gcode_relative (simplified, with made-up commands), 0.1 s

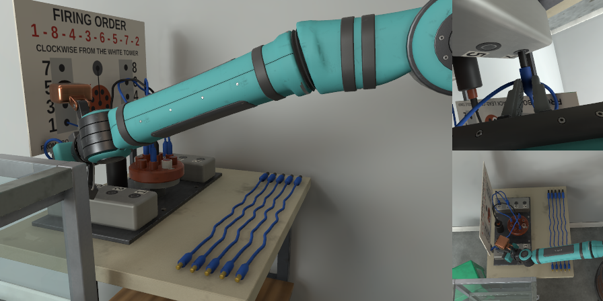R 963 -397 924, 64 -64 -41, 71 71 0, 15. Camera 571 387 1142, 5 -97 -22, -100 -5 0

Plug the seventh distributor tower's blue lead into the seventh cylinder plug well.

G91 G1 X1.0 Y0.5 Z-2.6 A0.0 B0.0 C0.0 S0.0
